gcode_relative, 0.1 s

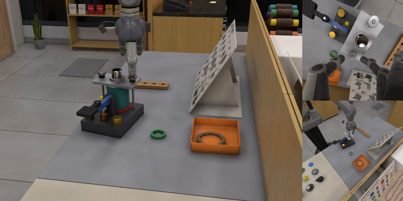R 590 264 202, 0 2 -100, -20 98 2, 46, tips 0 -36 176, 30 123 159, 0 33 178, -30 122 159. Base. Camera 812 -893 625, -12 90 -42, 99 13 -2

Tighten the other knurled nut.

G91 G1 X0.0 Y0.6 Z-5.8 A0.0 B0.0 C0.0 S45.4
